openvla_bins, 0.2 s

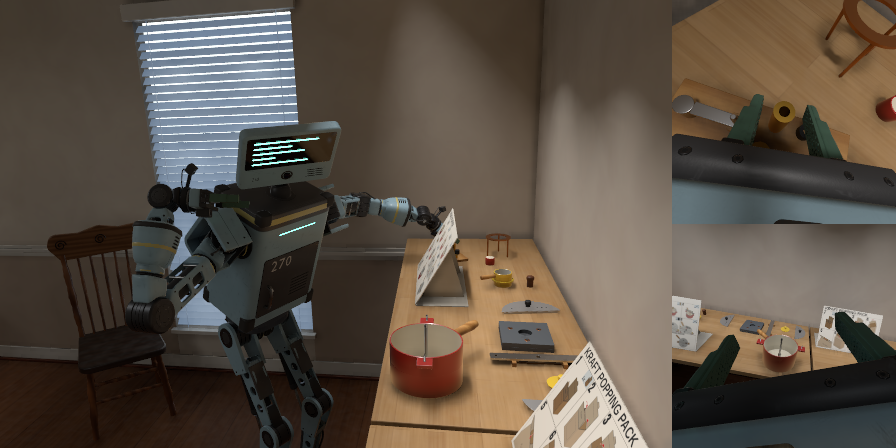R -258 -60 1437, 100 4 -7, -6 -8 -99, 110. L 548 72 2498, 75 53 40, 33 23 -92, 46. Base. Camera 838, -5 -96 -27

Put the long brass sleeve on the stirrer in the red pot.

128 128 128 128 128 128 255 128 128 128 128 128 128 15 128 128 128
